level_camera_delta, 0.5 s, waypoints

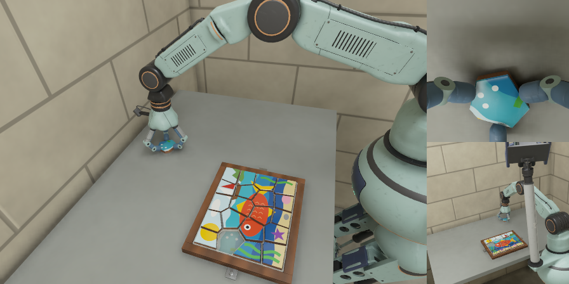R -185 572 677, -4 100 -4, 76 6 65, 46, tips 0 -32 133, 27 16 133, -27 16 133. Base. Camera 580, -3 64 77, 100 5 0

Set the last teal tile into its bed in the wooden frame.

R500500500500501500484t500504500i493495497m508496497 B500500500
